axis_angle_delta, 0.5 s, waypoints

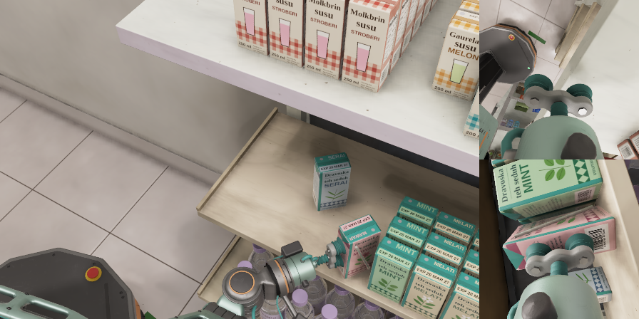R 743 -228 67, 99 16 0, 0 1 -100, 0. L 550 188 461, 2 -10 -99, 84 -54 7, 40. Camera 518 -686 943, 9 63 -77, 97 -22 -7

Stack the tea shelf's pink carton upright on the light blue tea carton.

right position: 0.5 3.2 11.9; rotation: -0.04 0.05 1.00 2.8
left position: 0.0 0.0 0.0
